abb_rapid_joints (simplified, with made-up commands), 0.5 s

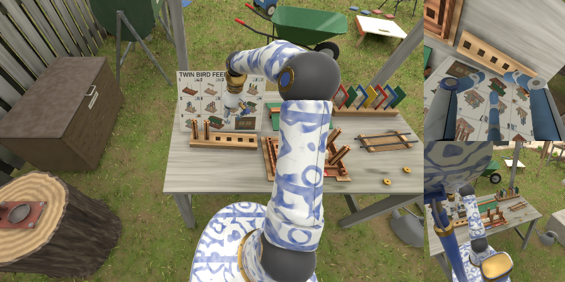R joints 7 38 21 87 -16 58 -68, 575 68 993, 0 -1 -100, 6 100 -1, 40, tips 0 -28 147, 24 14 146, -25 13 147. Torso joints 579. Base. Head 0 54. Camera 13 151 1593, 59 0 -81, 0 -100 0
MoveAbsJ [6.8,37.6,21.3,87.0,-15.6,58.1,-67.6], v10, fine, tool0;
g_MoveTo 39.9;
Set_thumb [0.0,-27.9,146.6];
Set_index [24.0,13.9,146.1];
Set_middle [-24.8,13.5,147.2];
Set_torso [578.5];
Set_base [0.0,0.0,0.0];
Set_head [0.0,54.0];

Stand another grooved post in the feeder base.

MoveAbsJ [-4.5,43.7,20.9,77.9,-16.6,61.4,-57.3], v200, fine, tool0;
g_MoveTo 40.4;
Set_index [24.6,13.9,146.7];
Set_middle [-24.4,12.9,147.1];
Set_base [-0.1,0.1,0.0];
Set_head [0.1,54.0];
